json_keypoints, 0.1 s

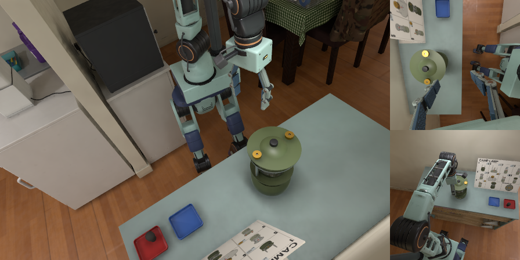R 422 43 1194, 1 0 -100, -91 -41 -1, 90. Base. Camera 878 -192 1706, -63 7 -77, 34 92 -20
{"arm": {"points": [421.4, 42.6, 1313.6, 472.4, 65.4, 1194.0, 372.5, 19.9, 1193.1]}, "base": [0.0, 0.0, 0.000]}

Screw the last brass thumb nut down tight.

{"arm": {"points": [420.1, 42.0, 1310.6, 469.8, 66.0, 1190.7, 371.9, 16.2, 1190.5]}, "base": [-0.1, 0.2, 0.000]}
